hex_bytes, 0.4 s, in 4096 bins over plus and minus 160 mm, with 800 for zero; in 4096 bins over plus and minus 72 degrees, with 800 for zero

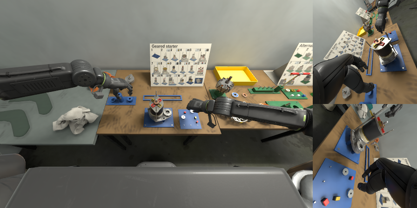R 206 527 310, 14 94 30, -88 -2 47, 8, tips 13 24 104, 13 54 106, 5 37 62, -8 34 56, -18 33 50. L -158 409 325, 1 100 0, -82 1 -57, 39, tips 13 -14 104, 20 -65 105, 5 -66 105, -8 -34 56, -18 -33 50. Base. Head 0 56. Camera 625, 0 83 56, 100 0 0

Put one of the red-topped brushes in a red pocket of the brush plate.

8CA59695A8AF7EE995E5280080080080080080080080080080080080080080080080080080080080080084F800800800800800800800800800800800800800800800800800800800800
